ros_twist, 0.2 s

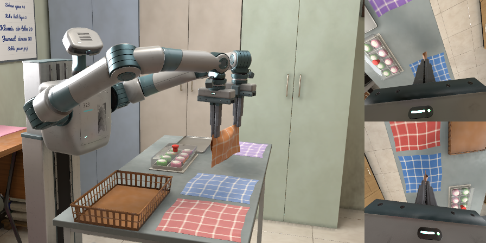R 668 12 210, 0 2 -100, -100 7 0, 2. L 682 215 211, 0 -2 -100, 100 -7 0, 2. Base. Camera 1208 -1355 569, -43 88 -21, 89 45 2

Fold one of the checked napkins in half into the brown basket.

right_twist: {linear: {x: -0.001, y: -0.002, z: 0.001}, angular: {x: 0.00, y: 0.00, z: 0.00}}
right_gripper: {position: 0.003}
left_twist: {linear: {x: -0.001, y: -0.002, z: 0.001}, angular: {x: 0.00, y: 0.00, z: 0.00}}
left_gripper: {position: 0.004}
cmd_vel: {linear: {x: 0.005, y: -0.049}, angular: {z: -0.45}}
